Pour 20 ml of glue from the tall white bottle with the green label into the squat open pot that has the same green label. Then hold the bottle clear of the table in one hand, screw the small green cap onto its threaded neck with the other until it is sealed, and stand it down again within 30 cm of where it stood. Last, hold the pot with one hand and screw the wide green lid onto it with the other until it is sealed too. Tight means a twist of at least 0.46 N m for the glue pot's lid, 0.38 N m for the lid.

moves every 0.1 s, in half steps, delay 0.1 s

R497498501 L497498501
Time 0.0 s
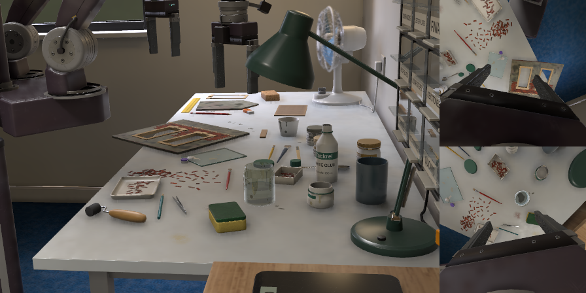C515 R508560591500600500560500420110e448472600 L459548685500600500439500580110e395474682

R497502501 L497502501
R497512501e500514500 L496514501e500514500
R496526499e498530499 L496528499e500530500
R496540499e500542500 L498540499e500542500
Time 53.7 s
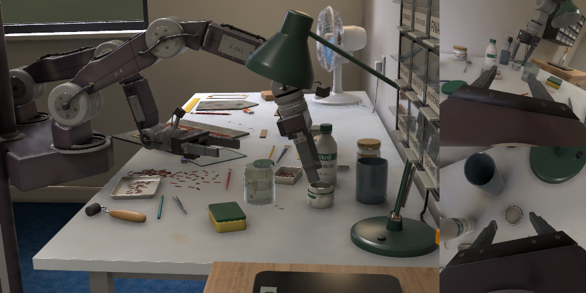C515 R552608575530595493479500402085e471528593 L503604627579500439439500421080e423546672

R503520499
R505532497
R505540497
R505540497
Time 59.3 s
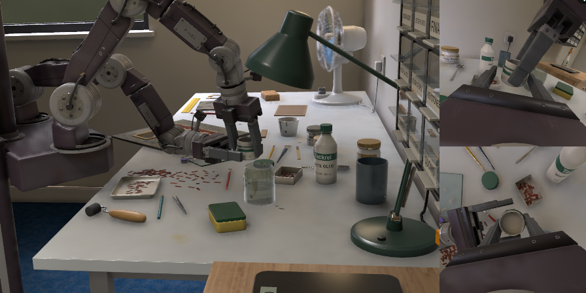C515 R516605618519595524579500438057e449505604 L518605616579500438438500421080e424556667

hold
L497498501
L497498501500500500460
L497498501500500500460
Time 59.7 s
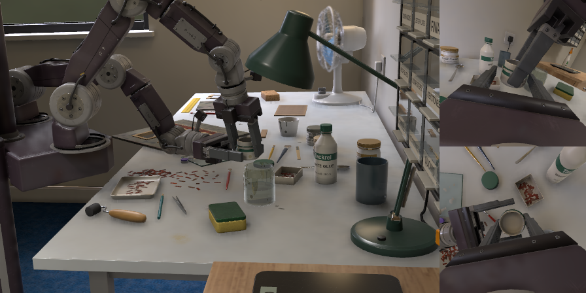C515 R516605618519595524579500438057e449505604 L518605616579500439439500421080e424556666

L497498501500500500460
L498498499500500500460
L499496502500498500490
L499496502500498500490
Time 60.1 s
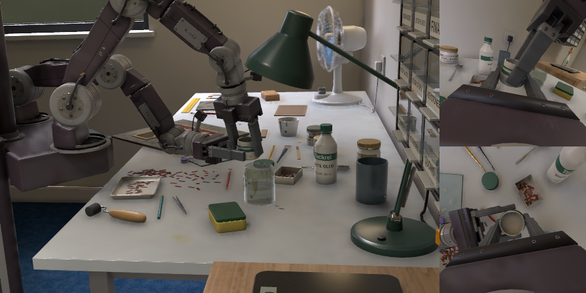C515 R516605619519595524579500438057e449505604 L518605616579500438438500421058e424556666

L499496504500500500490
hold
hold
hold
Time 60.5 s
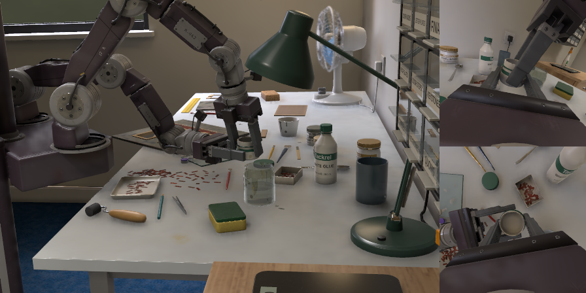C515 R516605619519595524579500438056e449505604 L518605616579500438438500421058e424556666

hold
hold
R497498501
hold
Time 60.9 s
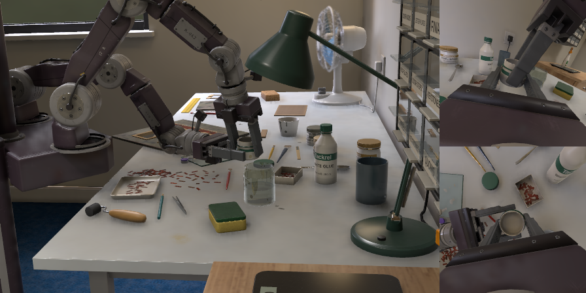C515 R516605619519595524579500438056e449505604 L518605616579500438438500421058e424556666

hold
hold
R496498499500500500521
hold
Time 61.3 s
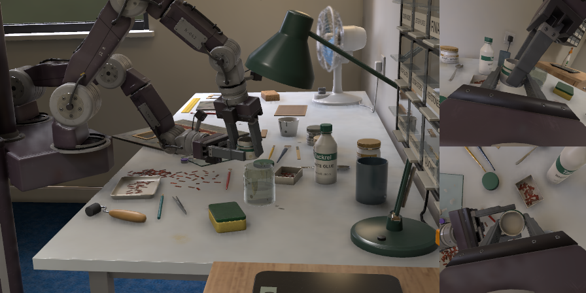C515 R516605619519595524579500438056e450505604 L518605616579500438438500421058e424556666

hold
L498498499
R498496499
R498484499
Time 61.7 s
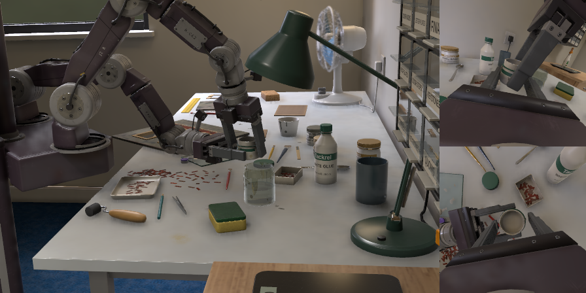C515 R516605619519595524579500438077e449505604 L518605616579500439439500421058e424556666

R496466499
R496444505500498500500
R500428515497496501500
R509442538494490504500
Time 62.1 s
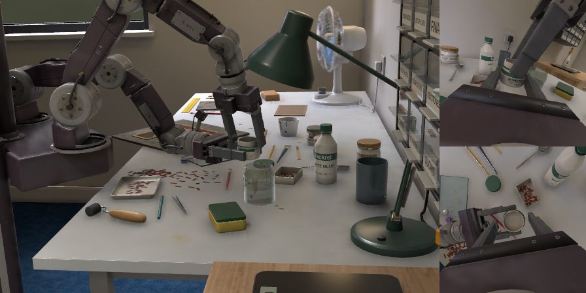C515 R516597619519595524579500439077e447503604 L518605616579500439439500421058e424556666

R518476569493484510500
R523508585489482513500
R524526588488482513500
R522538583484486510500
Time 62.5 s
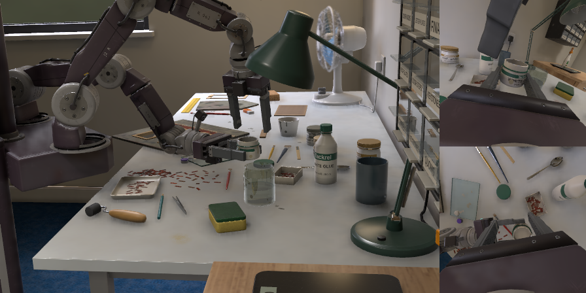C515 R520593633509598519585502448077e451506610 L518605616579500439439500421058e424556666

R522548576483490507500
R519554571484492505500
R519556565484494505500
R516548554487498502500
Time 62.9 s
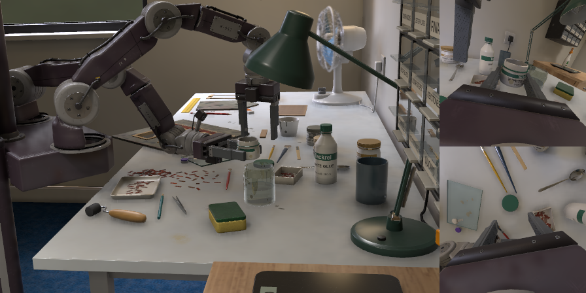C515 R525604649501600507589502454077e464519623 L518605616579500439439500421058e424556666

R512538540489498501500
R505520523494500498500
hold
R497498501501500498500
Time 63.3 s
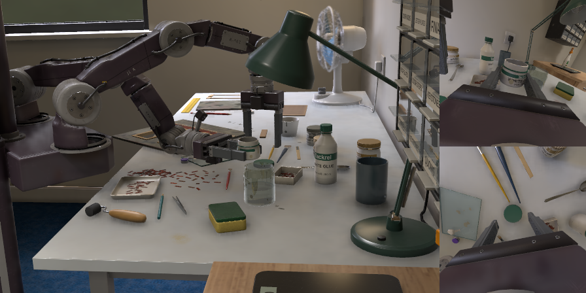C515 R527611656500600500589500455077e469532631 L518605616579500439439500421058e424556666

hold
R498500499500500500497
R500512500
R500530500
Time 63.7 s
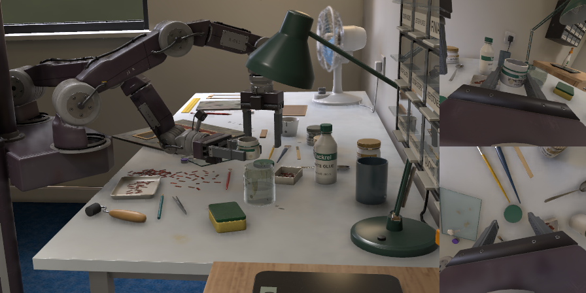C515 R527611656500600500589500455077e469532631 L518605616579500439439500421058e424556666

R498542499
R498546499
R497542501
R497536501
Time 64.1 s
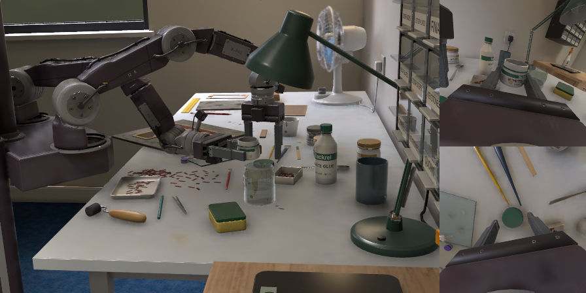C515 R528620656500600500589500455074e471535632 L518605616579500439439500421058e424556666

R497522501
R498506499
hold
hold
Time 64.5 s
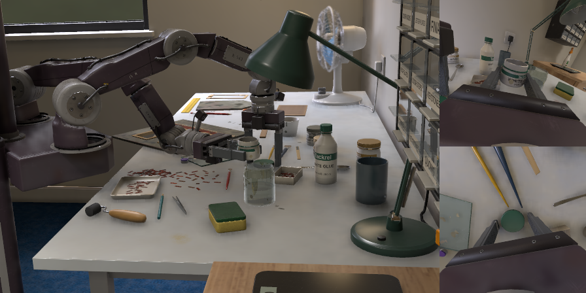C515 R528625656500600500589500455074e472537632 L518605616579500439439500421058e424556666

R497498501500500500460
R497498501500500500460
R498498499500500500460
R498498499500500500490
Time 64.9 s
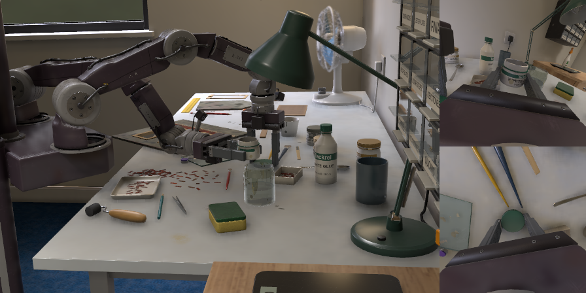C515 R528625656500600500589500455057e472537632 L518605616579500439439500421058e424556666

R498496499500500500490
R497480501501500498490
R496458501
R493432496500492500500
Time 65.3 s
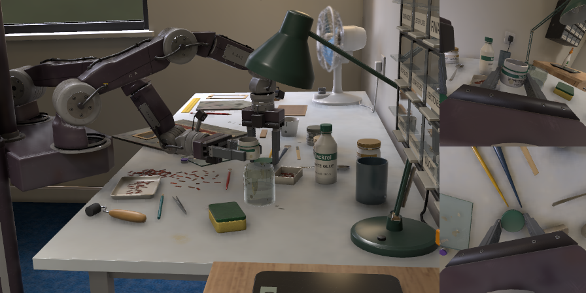C515 R528622656501600500589499455057e471536632 L518605616579500439439500421058e424556666

R489414488499480502500
R483414476499460502500
R476424463498438499500
R470434455498424499500
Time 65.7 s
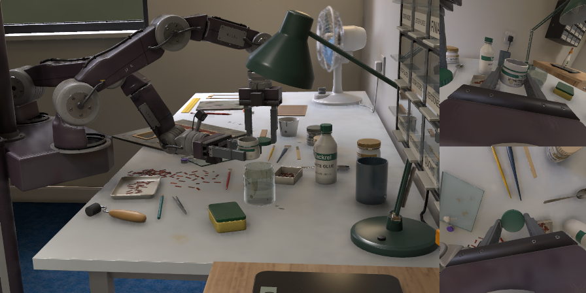C515 R526606652501600500597499475057e468528629 L518605616579500438438500421058e424556666

R467440452497420501500
R466446449497420501500
R466448447497420501500
R463452444499420502500
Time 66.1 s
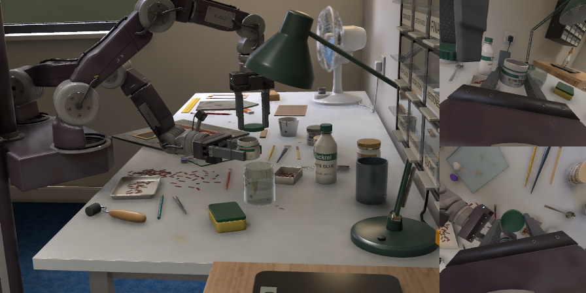C515 R520594642501600500595499532057e460516623 L518605616579500438438500421058e424556666

R463458440499420502500
R461466437497422501500
R460472435497426501500
R463478444497438501500
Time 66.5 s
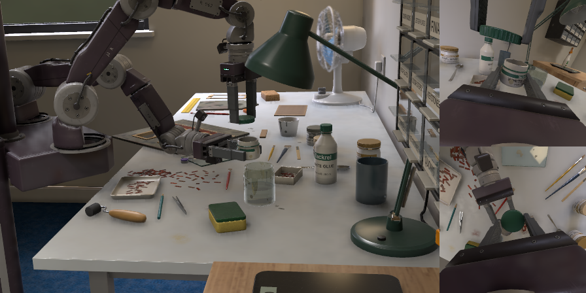C515 R512586629501600500562499579057e451507616 L518605616579500438438500421058e424556666

R472484457499454502500
R483492476499472502500
R493496489
R496498499498498499500
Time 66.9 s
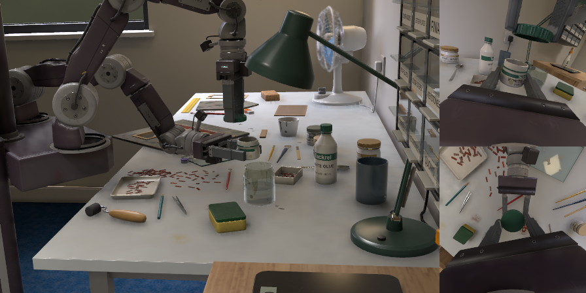C515 R507583622500600500536500593057e446503612 L518605616579500439439500421058e424556666

hold
hold
hold
R498498499
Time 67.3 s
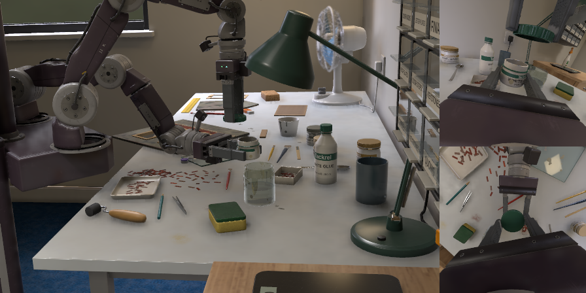C515 R507583622500600500536500593057e445503612 L518605616579500439439500421058e424556666

hold
hold
R510510495
R522522490502500501500
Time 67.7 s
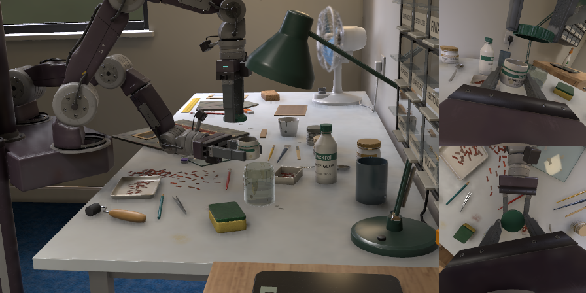C515 R508584621500600500536500593057e445503612 L518605616579500439439500421058e424556666

R533532488504500499500
R536536486
R525536489
R510532495
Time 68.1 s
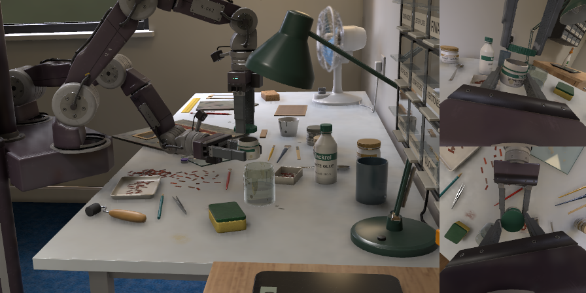C515 R515591619499600502536499593057e452507611 L518605616579500439439500421058e424556666

R501524498
R498514499
R497506501
hold
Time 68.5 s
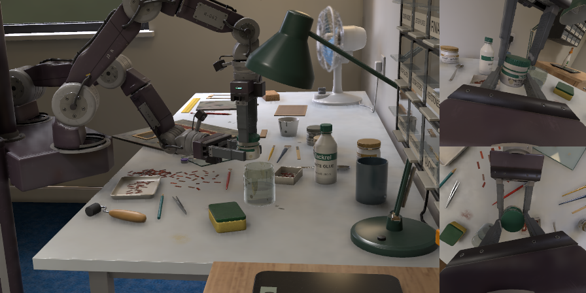C515 R515596618500600502536499593057e455509611 L518605616579500439439500421058e424556666

hold
hold
R498498499500510500500
R498500499502530501500
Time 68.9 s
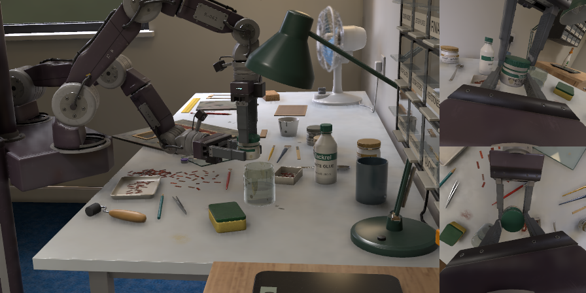C515 R516596618500600501537499593057e455509611 L518605616579500439439500421058e424556666

R498500499502548501500
R497502501500556500500
R497502501499570502500
R497502501499592502500
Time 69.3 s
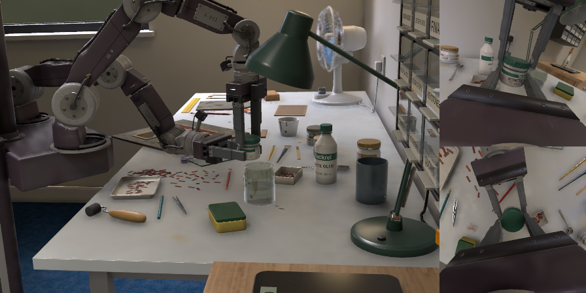C515 R516597618500600502567498574058e455509610 L518605616579500439439500421058e424556666

R498500499499606502500
R498500499499610502500
R497500501499610502500
R497502501500612500500
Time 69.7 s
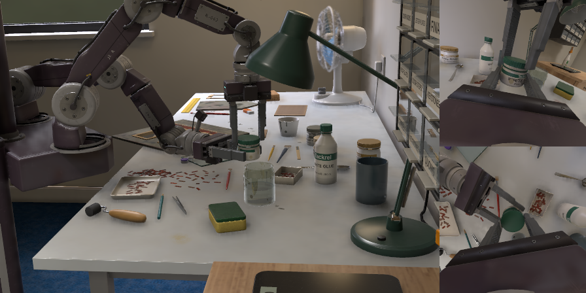C515 R516597618499600502600501507057e455509611 L518605616579500438438500421058e424556666

R496502501500612500500
R496500499500610500500
R498500499500610500500
R497502501500612500500
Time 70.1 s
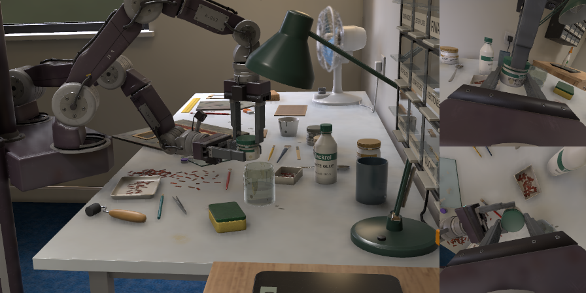C515 R516597618500600502574501433057e455509611 L518605616579500438438501421058e424556666

R497502501500612500500
R496500501502612501500
R496500499501612503500
R496502501499610502500
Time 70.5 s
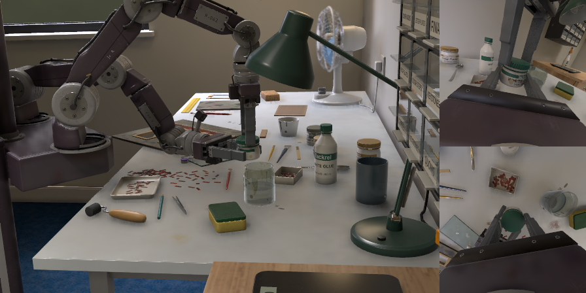C515 R516597618500600502501502400057e455509611 L518605616579500438438500421058e424556666

R496502501499610502500
R496500501499612502500
R496500501499612502500
R496502501499612502500
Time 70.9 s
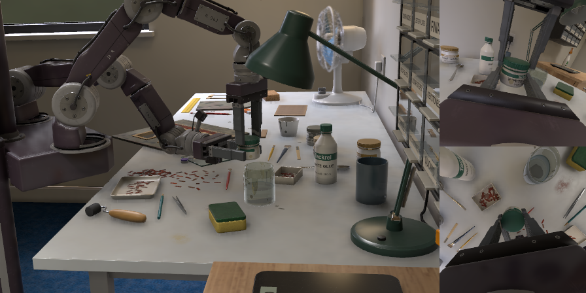C515 R516597618500600502428501430057e455509611 L518605616579500438438499421058e424556666

R497502501500598500500
R497500501500578500500
R497500501500554500500
R497502501500532500500
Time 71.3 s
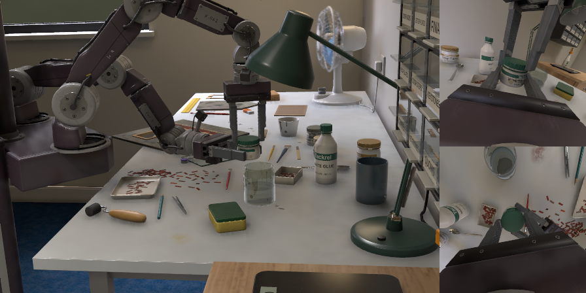C515 R516597618500600502401500488057e455509611 L518605616579500439439499421058e424556666

R497502501500518500500
R497500501500514500500
R497500501500514500500
R497502501500514500500
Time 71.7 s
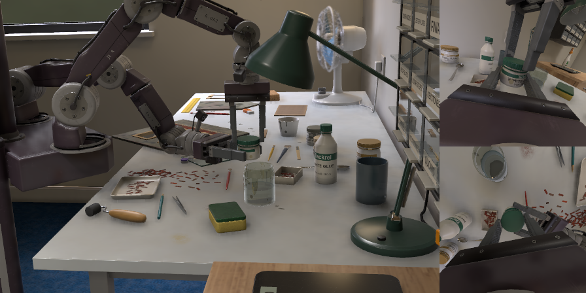C515 R516598618500600502400500503057e455509611 L518605616579500439439499421058e424556666

R497502501500514500500
R497502501500514500500
R497500501500514500500
R497500501500514500500
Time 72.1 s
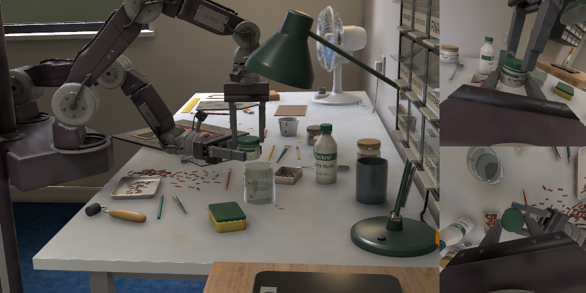C515 R516598618500600502401499514057e455509611 L518605616579500439439499421058e424556666

R497502501500514500500
R497502501500514500500
R497500501500514500500
R497500501500514500500
